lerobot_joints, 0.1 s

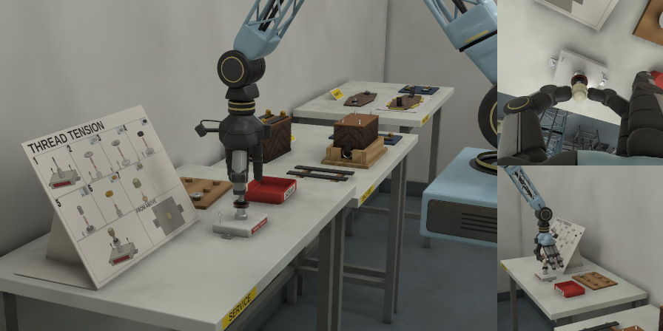R joints -3 30 -3 117 2 32 67, 633 4 91, 0 -1 -100, 38 -92 1, 23, tips 0 -25 157, 30 105 172, 0 21 160, -30 107 170. Torso joints 533. Camera -93 1389 578, 44 -86 -27, -89 -46 0
{"j1.pos": -3.1, "j2.pos": 30.1, "j3.pos": -2.9, "j4.pos": 117.4, "j5.pos": 1.5, "j6.pos": 32.3, "j7.pos": 66.8, "grip.pos": 15, "thumb_x.pos": 0.0, "thumb_y.pos": -25.1, "thumb_z.pos": 157.2, "index_x.pos": 30.3, "index_y.pos": 104.9, "index_z.pos": 172.3, "middle_x.pos": 0.0, "middle_y.pos": 21.1, "middle_z.pos": 159.7, "ring_x.pos": -30.3, "ring_y.pos": 107.1, "ring_z.pos": 169.9, "t1.pos": 532.8}

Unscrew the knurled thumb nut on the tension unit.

{"j1.pos": 2.9, "j2.pos": 30.4, "j3.pos": 4.2, "j4.pos": 117.0, "j5.pos": -4.7, "j6.pos": 33.0, "j7.pos": 44.7, "grip.pos": 5, "thumb_x.pos": 0.0, "thumb_y.pos": -19.2, "thumb_z.pos": 154.9, "index_x.pos": 30.3, "index_y.pos": 108.3, "index_z.pos": 169.7, "middle_x.pos": 0.0, "middle_y.pos": 9.2, "middle_z.pos": 154.6, "ring_x.pos": -30.3, "ring_y.pos": 99.1, "ring_z.pos": 174.9, "t1.pos": 532.8}
